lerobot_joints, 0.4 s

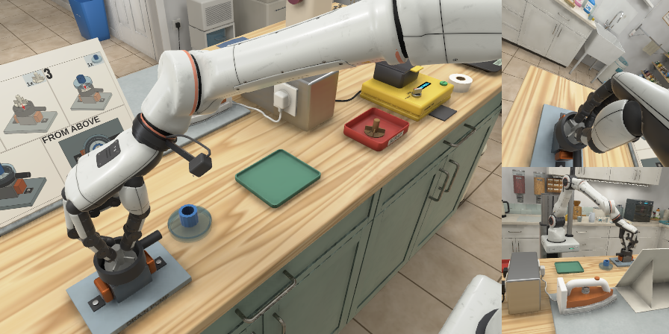R joints -21 21 93 31 48 -82, 625 353 123, 4 8 -100, 43 90 9, 6, tips 21 51 177, 34 79 179, 8 79 177, -15 61 80, -31 59 72. Torso joints 492. Base. Camera 176 494 617, 54 -55 -64, -72 -69 -2
{"j1.pos": -21.5, "j2.pos": 20.6, "j3.pos": 92.8, "j4.pos": 30.5, "j5.pos": 48.3, "j6.pos": -82.3, "grip.pos": 4, "thumb_x.pos": 21.4, "thumb_y.pos": 51.5, "thumb_z.pos": 176.7, "index_x.pos": 34.1, "index_y.pos": 78.6, "index_z.pos": 178.7, "middle_x.pos": 8.4, "middle_y.pos": 78.7, "middle_z.pos": 177.5, "ring_x.pos": -14.5, "ring_y.pos": 60.5, "ring_z.pos": 79.6, "little_x.pos": -31.0, "little_y.pos": 59.2, "little_z.pos": 72.2, "t1.pos": 491.5, "forward.pos": 0.0, "left.pos": 0.0, "turn_left.pos": 0.0}

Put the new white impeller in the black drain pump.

{"j1.pos": -21.5, "j2.pos": 20.7, "j3.pos": 92.9, "j4.pos": 30.6, "j5.pos": 48.2, "j6.pos": -82.4, "grip.pos": 15, "thumb_x.pos": 21.2, "thumb_y.pos": 44.3, "thumb_z.pos": 176.7, "index_x.pos": 33.6, "index_y.pos": 88.7, "index_z.pos": 178.3, "middle_x.pos": 8.4, "middle_y.pos": 87.3, "middle_z.pos": 177.6, "ring_x.pos": -14.0, "ring_y.pos": 58.0, "ring_z.pos": 82.6, "little_x.pos": -31.0, "little_y.pos": 58.2, "little_z.pos": 74.2, "t1.pos": 491.4, "forward.pos": -0.2, "left.pos": -0.1, "turn_left.pos": 0.0}
